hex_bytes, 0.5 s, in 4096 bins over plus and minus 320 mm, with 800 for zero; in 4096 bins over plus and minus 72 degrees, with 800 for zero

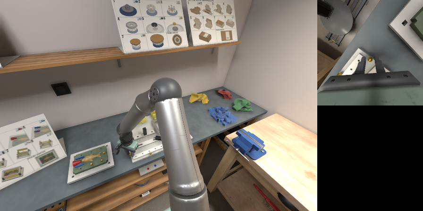R -177 708 440, 0 100 0, -94 0 35, 26. Base. Camera 1604, 0 60 80, 100 0 0

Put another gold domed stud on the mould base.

80180180B800800800FF0800800800
